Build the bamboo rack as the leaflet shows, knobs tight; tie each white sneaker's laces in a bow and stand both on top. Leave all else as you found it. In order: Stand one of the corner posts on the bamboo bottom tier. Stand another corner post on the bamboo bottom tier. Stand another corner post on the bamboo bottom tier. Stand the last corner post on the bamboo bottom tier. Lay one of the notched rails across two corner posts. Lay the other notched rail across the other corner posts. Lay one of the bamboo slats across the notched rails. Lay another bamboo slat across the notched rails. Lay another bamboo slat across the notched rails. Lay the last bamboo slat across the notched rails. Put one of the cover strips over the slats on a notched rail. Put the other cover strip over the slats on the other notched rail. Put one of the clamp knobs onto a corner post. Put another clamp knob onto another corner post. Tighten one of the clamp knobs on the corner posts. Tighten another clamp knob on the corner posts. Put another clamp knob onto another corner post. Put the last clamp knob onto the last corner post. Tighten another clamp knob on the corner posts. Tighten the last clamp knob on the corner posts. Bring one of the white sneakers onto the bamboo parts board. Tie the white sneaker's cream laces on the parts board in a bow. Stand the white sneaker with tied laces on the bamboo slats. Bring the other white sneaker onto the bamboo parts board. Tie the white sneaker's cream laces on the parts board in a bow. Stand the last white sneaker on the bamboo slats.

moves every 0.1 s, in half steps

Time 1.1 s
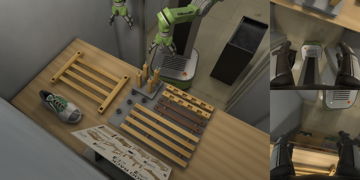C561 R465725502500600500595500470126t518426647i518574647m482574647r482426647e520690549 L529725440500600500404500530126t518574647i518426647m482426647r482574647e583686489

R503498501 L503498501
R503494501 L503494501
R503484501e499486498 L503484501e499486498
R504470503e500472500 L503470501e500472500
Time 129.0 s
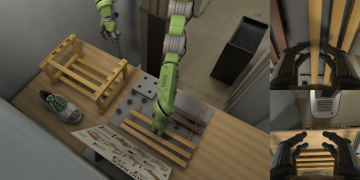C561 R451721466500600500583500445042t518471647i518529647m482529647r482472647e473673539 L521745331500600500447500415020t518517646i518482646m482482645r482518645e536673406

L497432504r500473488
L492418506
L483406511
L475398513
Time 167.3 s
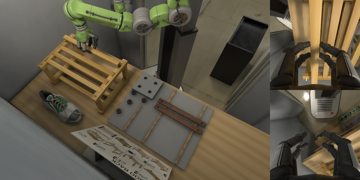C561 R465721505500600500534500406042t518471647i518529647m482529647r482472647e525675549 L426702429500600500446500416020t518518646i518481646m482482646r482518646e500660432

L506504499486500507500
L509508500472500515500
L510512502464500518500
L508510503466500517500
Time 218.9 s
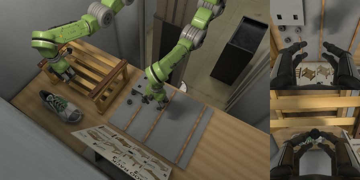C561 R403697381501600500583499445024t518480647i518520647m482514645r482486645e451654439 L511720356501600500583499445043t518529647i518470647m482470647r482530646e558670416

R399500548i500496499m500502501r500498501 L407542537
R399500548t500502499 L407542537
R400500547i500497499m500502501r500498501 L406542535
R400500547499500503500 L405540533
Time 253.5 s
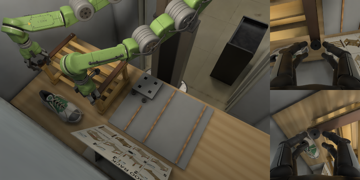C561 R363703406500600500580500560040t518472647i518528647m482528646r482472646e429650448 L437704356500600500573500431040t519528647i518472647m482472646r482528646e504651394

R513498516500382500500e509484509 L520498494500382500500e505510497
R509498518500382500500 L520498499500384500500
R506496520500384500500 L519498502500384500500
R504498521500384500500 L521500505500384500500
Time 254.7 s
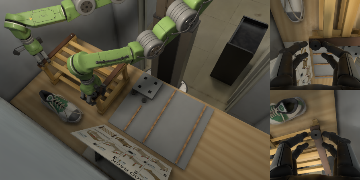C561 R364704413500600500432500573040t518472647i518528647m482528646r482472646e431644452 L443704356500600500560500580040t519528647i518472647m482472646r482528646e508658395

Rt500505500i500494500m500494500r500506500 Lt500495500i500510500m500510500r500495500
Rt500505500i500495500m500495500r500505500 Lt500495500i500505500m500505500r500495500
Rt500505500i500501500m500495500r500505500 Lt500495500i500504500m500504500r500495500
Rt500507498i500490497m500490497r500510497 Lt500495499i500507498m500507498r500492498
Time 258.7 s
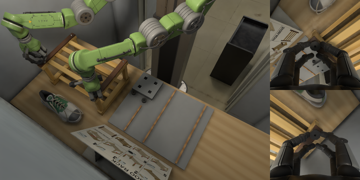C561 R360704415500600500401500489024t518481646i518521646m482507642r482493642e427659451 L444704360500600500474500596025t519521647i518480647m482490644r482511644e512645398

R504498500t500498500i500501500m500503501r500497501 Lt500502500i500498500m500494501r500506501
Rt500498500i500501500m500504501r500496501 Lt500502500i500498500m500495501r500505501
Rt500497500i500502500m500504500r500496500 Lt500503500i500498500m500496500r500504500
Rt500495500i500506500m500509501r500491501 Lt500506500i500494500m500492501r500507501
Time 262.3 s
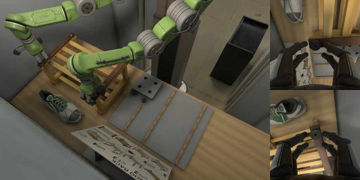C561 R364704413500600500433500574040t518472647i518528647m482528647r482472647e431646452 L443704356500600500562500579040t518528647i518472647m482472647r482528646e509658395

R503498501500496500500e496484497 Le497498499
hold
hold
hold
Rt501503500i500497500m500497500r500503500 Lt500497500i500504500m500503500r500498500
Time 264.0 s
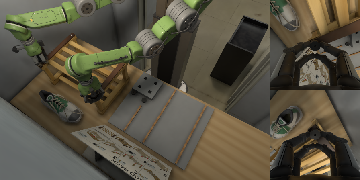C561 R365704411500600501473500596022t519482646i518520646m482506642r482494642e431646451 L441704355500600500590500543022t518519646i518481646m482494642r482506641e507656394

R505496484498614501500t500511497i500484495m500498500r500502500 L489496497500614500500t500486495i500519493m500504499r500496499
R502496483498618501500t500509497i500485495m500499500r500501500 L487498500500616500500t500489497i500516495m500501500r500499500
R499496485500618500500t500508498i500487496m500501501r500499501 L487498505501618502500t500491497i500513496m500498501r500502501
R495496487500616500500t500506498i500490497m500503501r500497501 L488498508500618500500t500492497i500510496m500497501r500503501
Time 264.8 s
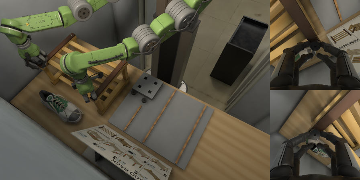C561 R361704406500600500599500514024t519480646i518521647m482514645r482486645e427649447 L436704358500600500531500405024t518520647i518480647m482487645r482513644e504650395

R488496502500616500500t500506498i500492497m500498499r500501499 L502498517500618500500t500493498i500509497m500501500r500499500
R488496506500618500500t500510497i500487495m500492497r500508497 L505498518500618500500t500491497i500512496m500504498r500496498
R489498510500618500500t500511497i500485495m500491497r500509497 L509498518499616498500i500513496m500505498r500495498
R491496514500618500500t500511496 L513498516499616498500i500512496r500497499
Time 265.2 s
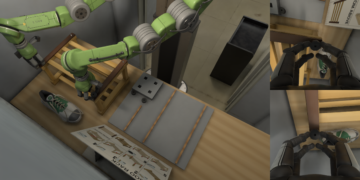C561 R358704407500600500576500435023t518481646i518520646m482507643r482493643e424649447 L436704361500600499449499414023t519520647i518481646m482490643r482509643e505651397

R495496516500618500500t500509497i500487496m500498500r500502500 L515498515502618499500m500501500
R498498517500618500500t500507498i500490497m500502501r500498501 L517498511502618499500i500511497m500499501r500501501
R500498518500616500500t500505499i500493498m500505502r500495502 L520498508500618500500t500492498i500510497m500498501r500502501
R503498519500618500500t500504499i500495499m500506502r500494502 L521498505500618500500t500493498i501509497m500497501r500503501
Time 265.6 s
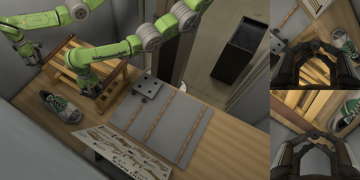C561 R356704410500600500500500400024t518481647i518520647m482510644r482490644e423651448 L439704363499600500401499483023t519520647i518481647m482490644r482510644e508651398

R507498519500618500500t500503499i500496499m500506502r500494502 L521498501500616500500t500494498i501508498m500497501r500503501
R512498519500616500500i499497499m500505501r500495501 L520498499501616497500t499495498i501507498m500496501r500504501
R515498517502616499500t501502499i499497499m500504501r500496501 L518498495499618498500i501506498
R516498514502616499500t501504499i499495499m500501500r500499500 L516498492500618500500i501506498
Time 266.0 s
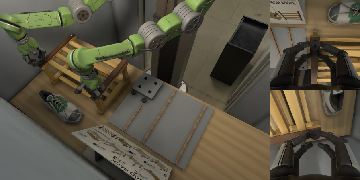C561 R358704414500600500425500434025t518481647i518521647m482515645r482484645e425655450 L442704362500600500422500563024t518520647i518480647m482486645r482514645e510650399

R519498510500614500500t500506498i499491497m500496499r500504499 L514498488500618500500t500493498i501510497m500502500r500498500
R519498506500604500500t500508497i499487496m500492497r500508497 L511498487500608500500t500491497i501513495m500505498r500495498
R513498504500566500500t500508497i499487496 L510498493500568500500i501514495m500506498r500494498
Ri499488497e499502498 L505498497500526500500i501513496e497478495
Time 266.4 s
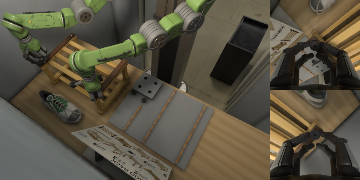C561 R360704415500600500401500487023t518481646i518520647m482509643r482491643e427658451 L444704360500600500472500596023t518519647i518480647m482490643r482510643e512648398

Rt500507498i499489497m500500501r500500501 Lt500492498i501511497m500501500r500499500
R504496500500500500500t500506498i499490497m500502501r500498501 L504498503500500500500t500493498i501510497m500498501r500502501
Ri499492498m500503502r500497502 Lt500494498i501509497m500496501r500504501
Rt500504499i499493498m500504501r500496501 Lt500496499i501507498m500495502r500505502
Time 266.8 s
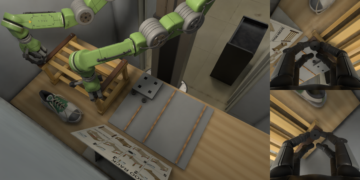C561 R360704415500600500401500489023t518481646i518521647m482510644r482490644e427658451 L443704360500600500474500597023t518519647i518480647m482489644r482511644e512645398

Ri499494498m500504501r500496501 Lt500497499i501506499m500495502r500505502
Rt500502499i499497499m500501500r500499500 Lt500498499i501503499m500499500r500501500
R504498503t500501500i500499500m500498499r500502499 Lt500499500i500501500m500503499r500497499
Rt500499500i500501500m500498499r500502499 Lt500501500i500499500m500502499r500498499
Rt500498500i500501500m500500499r500500499 Lt500502500i500499500m500500499r500500499
Rt500498500i500502500m500502500r500498500 Lt500502500i500498500m500498500r500502500
Rt500497500i500503500m500503501r500497501 Lt500503500i500497500m500497500r500503500
Rt500493500i500508500m500513502r500488502 Lt500507500i500493500m500489502r500512502
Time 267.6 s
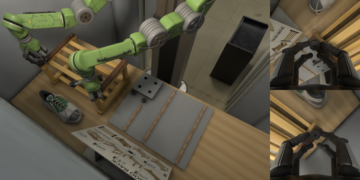C561 R360704415500600500401500489029t518478647i518523647m482513644r482487644e427658451 L444704360500600500474500597030t518522647i518477647m482486644r482513644e512646398

Rt500494500i500508500m500513502r500487502 Lt500506500m500488502r500513502
Ri500505500m500512502r500488502 Lm500489502r500511502
Ri500500499 Li500499499r500506501
Lm500496501r500503501
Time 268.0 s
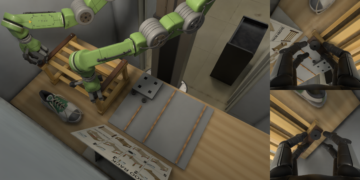C561 R360704415500600500401500489041t518472647i518529647m482526647r482474647e427658451 L444704360500600500474500597041t518528647i518472647m482474646r482526646e512646398

Ri500498500m500502500r500498500 Lr500502500
R503496501500486500500 L504498503500486500500
R497496499500460500500 L503498505500460500500r500501500
R494496497500430500500 L498496510500430500500
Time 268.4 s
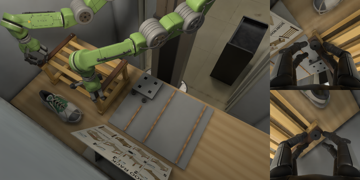C561 R359704414501600500405501470040t518472647i518528647m482528647r482472647e426658451 L443704361500600500456500590041t518528647i518472646m482472647r482528646e512646398

R491496496501402502500 L495496512498404501500
R491496491498388501500 L493498513498388501500
R492496488500384500500 L492500511501382502500
R495496487500384500500 L488498508501382502500
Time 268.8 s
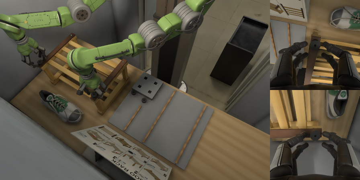C561 R357704412501600500456501410040t518472647i518528647m482528647r482472647e424654450 L441704363500600500405500530041t518528647i518472646m482472647r482528646e510649399

R498496483498382501500 L487498505500384500500
R502498483498382501500 L487498500498384501500
R506498486501384502500 L489498497498382501500
R511496486501384502500 L490498494499382503500
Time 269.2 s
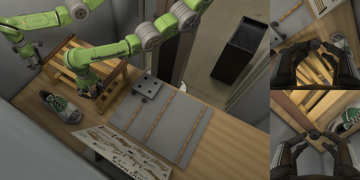C561 R356704409500600500539500408040t518472647i518528647m482528647r482472647e423650448 L438704363500600500415500448041t518528647i518472646m482472647r482528646e507650398

R513496486500382500500 L491498491499382503500
R517498489500382500500 L494498488500384500500
R519498493500384500500 L497496486500384500500
R520498494500384500500 L502496486499384503500
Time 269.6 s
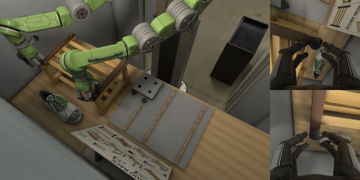C561 R359704406500600500595500469040t518472647i518528647m482528647r482472647e425650446 L436704360500600500483500401041t518528647i518472646m482472647r482528646e504649396

R521496498500384500500 L504498487499382503500
R522496504500384500500 L507498487500382500500
R522496507500382500500 L511498487500384500500
R520498508500386500500 L512498489498398501500
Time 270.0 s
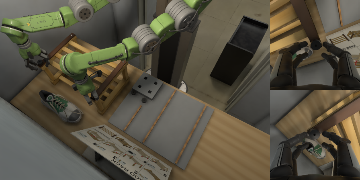C561 R363704406500600500586500551040t518472647i518528647m482528647r482472647e428650447 L436704357500600500562500422041t518528647i518472646m482472647r482528646e504650394

R517498511500396500500 L510498493498426501500
R512498510500424500500 L507498496501456502500
R507498505500462500500e501486502 Le500500496
L505498502500496500500
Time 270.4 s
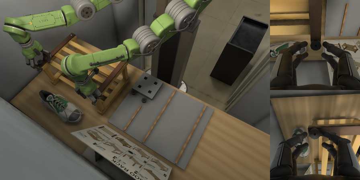C561 R364704408500600500555500584040t518472647i518528647m482528647r482472647e430650449 L437704356500600500582500442041t518528647i518472646m482472647r482528646e505651393

hold
hold
Rt500505500i500495500m500495500r500505500 Lt500494500i500505500m500505500r500495500
Rm500490500r500510500 Li500510500r500490500
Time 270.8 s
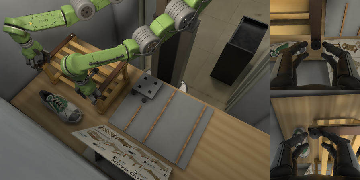C561 R364704408500600500555500583038t518473647i518527647m482527647r482473647e430649449 L437704356500600500582500442039t518527647i518472646m482473647r482527646e504651394

Rt500505500i500494500m500495500r500505500 Lt500494500m500505500r500495500
Rt500505500i500494500m500495500r500505500 Lt500494500i500505500m500505500r500495500
Rt500503500i500498500m500499500r500501500 Lt500498499i500500501m500502500r500499500
Rt500507498i500490497m500489497r500511497 Lt500490496i500512495m500513495r500487495
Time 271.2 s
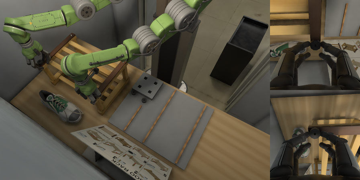C561 R364704408500600500555500583026t518479647i518521647m482520647r482480646e430649449 L437704356500600500581500442026t518521647i518479647m482479647r482520646e504651394

Rt500515494i500479491m500478491r500522491 Lt500482493i500525489m500524490r500476490
Rt500519492i500473488m500474488r500526488 Lt500480492i500529486m500526488r500474488
R503496501500514500500t500516493i500477490m500485493r500515493 L502498504500514500500t500482492i500526488m500515493r500485493
R501496497500540500500t500514495i500479492m500492497r500508497 L500498504500540500500t500483494i500524491m500509497r500491497
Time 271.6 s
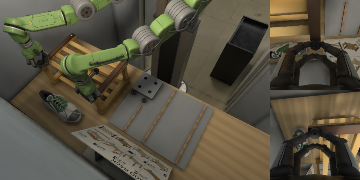C561 R364704407500600500561500579022t518481646i518519646m482506641r482494641e430649449 L437704356500600500577500436022t519519646i518482646m482494641r482505641e504651394

R495496494500572500500t500512496i500482494m500495499r500505499 L497496508500572500500t500485495i500520493m500505499r500494499
R492496493500598500500t500511497i500484495m500497500r500503500 L497496513500598500500t500487495i500518493m500503499r500496499
R488496495500612500500t500509497i500487496m500499500r500501500 L499498516500612500500t500489497i500516495m500501500r500499500
R487496497500616500500t501508498i500490497m500501501r500499501 L500498518500616500500t500492498i500512496m500498501r500502501
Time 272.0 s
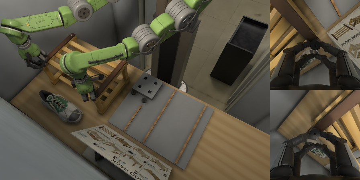C561 R361704406501600500598499520023t518480647i518519646m482507643r482493643e427649447 L436704358500600500516500401023t519520647i518481646m482492643r482506642e504650395

R488498502501616502500t501506498i500493498m500504501r500496501 L504498516500600500500t500494498i500509497m500495502r500505502
R488498506501618502500t501505499i500495499m500505502r500495502 L506498511500572500500t500495498i500507498m500494502r500506502
R490498507500602500500t500504499i500496499m500505502r500494502 L506498508500552500500t500496499i500505499m500493502r500507502
R495498507500574500500i500497499m500505502r500495502 L506498508500544500500i500504499
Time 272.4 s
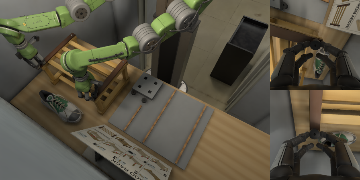C561 R358704406500600500584500446024t518480647i518520647m482512645r482488645e424649446 L436704360500600500466500406024t519520647i518480647m482486645r482512645e505650396

R499498507500552500500t500503499i500497499m500504501r500496501 L506498508500542500500i500506498m500498501r500502501
R500498509500544500500i500498499 L508498507500542500500t499494498i500509497m500501500r500499500
R502498508500542500500 L508498507500542500500m500502499r500498499
R501496506500542500500t501504499i500495499m500499500r500501500 L507498505500542500500
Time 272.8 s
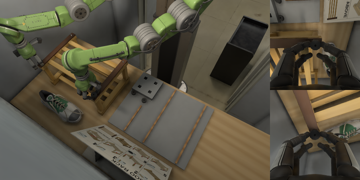C561 R357704408501600500562500422025t518480647i518521647m482515646r482485646e424649447 L437704362500600500439500421024t518520647i518481647m482486645r482512645e505651397

R501496506498542501500t501506498i500492498m500496499r500504499 L507498505500544500500i500508497
R502496508498544501500t501507497i500491497m500495498r500505498 L507498505500544500500
R502498508500544500500t500507498i500492498 L510498506500542500500t500494498i500510497m500501500r500499500
R502498508500542500500t500505498i500494498m500499500r500501500 L510498506500542500500i500512496m500502499r500498499
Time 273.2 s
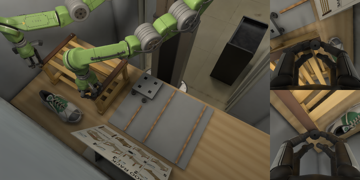C561 R356704409500600500535500406024t518480647i518520647m482510644r482489644e423650448 L438704362500600500417500444024t518520647i518480646m482487644r482511644e506651398

R502496508500542500500m500501500 L509498504500542500500t500493498m500503499r500497499
R505496509500542500500r500499501 L509498504500542500500
R505496509500542500500m500501500r500499500 L509498504500542500500i500511497m500501500r500499500
R505496509500542500500i500493498 L508498503500544500500
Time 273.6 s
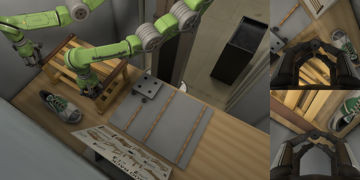C561 R356704410500600499508499400024t518480647i518520647m482511644r482489645e423651448 L438704363500600500405500469023t519520647i518480646m482489643r482509643e508651398

R505496509502544499500t501506498i500492498m500499500r500501499 L510498502500544500500t500494498i501510497m500499501r500501501
R506496508503544501500t501507498i500491497m500498500r500502499 L510498502500542500500t500495498i501509497m500498501r500502501
R506496508501542502500i500490497 L510498502500542500500t500496499i501508498m500497501r500503501
R506496508500542500500 L510498502500542500500t499497499i501507498m500497501r500503501
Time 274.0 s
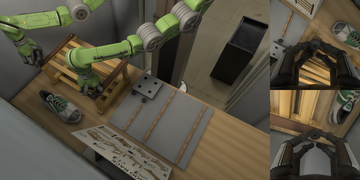C561 R356704412500600500473500404024t518480647i518520647m482510644r482490644e424652449 L440704363500600500400500503024t519520647i518480647m482487645r482511644e509651399

R506496508500544500500i500491497 L510498502500544500500i501507498
R506496508500542500500t500505499i500492498m500501501r500499501 L509498500500544500500i501508498
R508496507500542500500i500493498m500502501r500498501 L511498499500542500500t500496499i501509498
R508498507500544500500t500504499i500494499m500503501r500497502 L510498497500542500500t500495498i501510497m500501499r500499499
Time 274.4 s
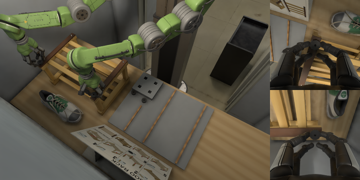C561 R357704413500600500445500417025t518480647i518521647m482511645r482489645e424653450 L441704363500600500406500534024t519520647i518480647m482486645r482513645e510651399

R510498506500544500500t501503499i500495499m500504501r500497501 L508498498500544500500i501510497
R510498506500542500500i499496499r500497501 L508498498500544500500i501509497
R510498506500542500500t501502499m500503501r500497501 L508498498500544500500t499493498i501512496m500502499r500498499
R508498507500542500500 L509498500500542500500t499491498i501513496m500504499r500496499
